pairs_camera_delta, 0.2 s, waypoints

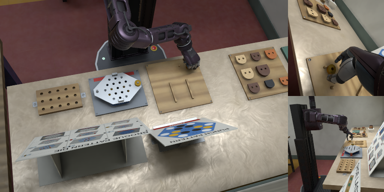R 212 -145 1276, -9 42 90, 76 62 -21, 26, tips 12 13 105, 13 66 106, 5 37 63, -9 34 56, -18 33 51. Base. Camera 1908, 9 -42 -90

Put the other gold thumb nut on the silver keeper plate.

position x=-1 y=+4 z=+9 rotation rx=+0.0 ry=+0.0 rz=-0.1 grip=+1 thumb thumb_x=+0 thumb_y=+0 thumb_z=+0 index index_x=+0 index_y=+0 index_z=+0 middle middle_x=+0 middle_y=+0 middle_z=+0 ring ring_x=+0 ring_y=+0 ring_z=+0 little little_x=+0 little_y=+0 little_z=+0 | base forward=+0 left=+0 turn_left=+0.0
